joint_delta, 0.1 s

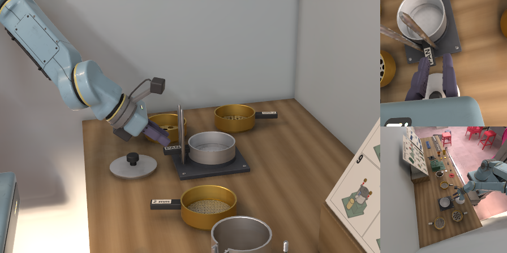R joints -84 60 -68 140 143 40 72, 483 171 80, 75 -6 -65, -7 -100 1, 23. Torso joints 491. Camera 350 -822 552, 17 90 -41, 98 -20 -3

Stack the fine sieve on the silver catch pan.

R519469473525497463517499
